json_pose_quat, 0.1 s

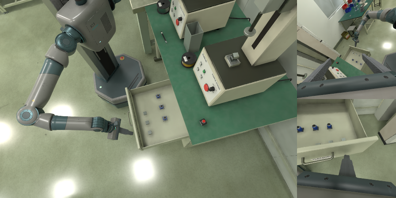R 570 -458 648, 50 23 -84, 43 -90 0, 0. L 493 129 1243, 25 -79 -57, -91 1 -41, 128. Camera 879 -504 1721, -28 27 -92, 85 51 -11
{"right": {"position": [0.570, -0.458, 0.648], "rotation": [0.061, -0.935, -0.209, -0.280], "gripper": 0.000}, "left": {"position": [0.493, 0.129, 1.243], "rotation": [0.169, 0.555, -0.689, 0.434], "gripper": 0.128}}

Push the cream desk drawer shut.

{"right": {"position": [0.586, -0.442, 0.647], "rotation": [0.061, -0.935, -0.210, -0.280]}}
